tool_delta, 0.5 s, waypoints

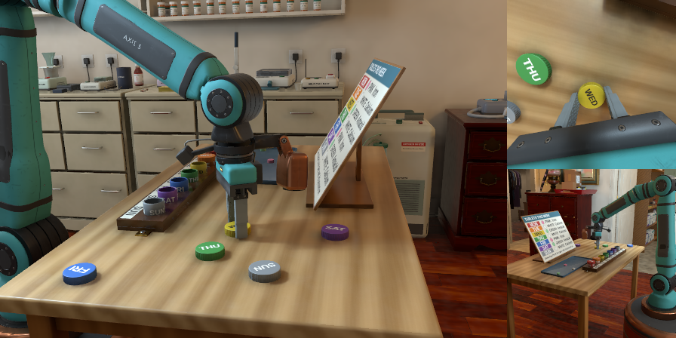R -37 318 786, 0 100 0, -27 0 96, 45. Camera 1091, -1 26 96, 100 3 0

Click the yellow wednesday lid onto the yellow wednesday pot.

R501505459500500502490
